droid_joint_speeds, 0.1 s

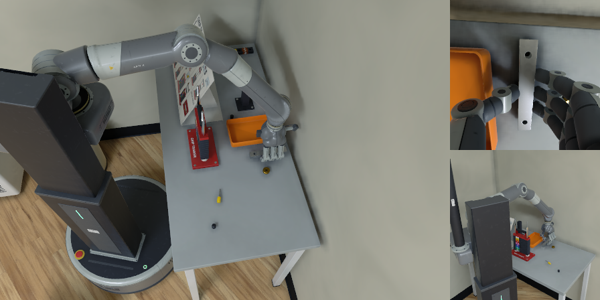R joints 64 78 -17 60 11 51 60, 255 -653 767, 0 0 -100, -94 -34 0, 18, tips 0 -19 173, 30 21 177, 0 22 177, -30 22 177. Torso joints 874. Base. Camera -561 -576 1981, 54 7 -84, 17 -99 3

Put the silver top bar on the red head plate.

[-0.04, -0.23, -0.02, 0.21, -0.02, 0.03, -0.03, 0.98, 0.000, 0.000, 0.000, 0.000, 0.000, 0.000, 0.000, 0.000, 0.000, 0.000, 0.000, 0.000, 0.000, 0.000, 0.000, 0.00]
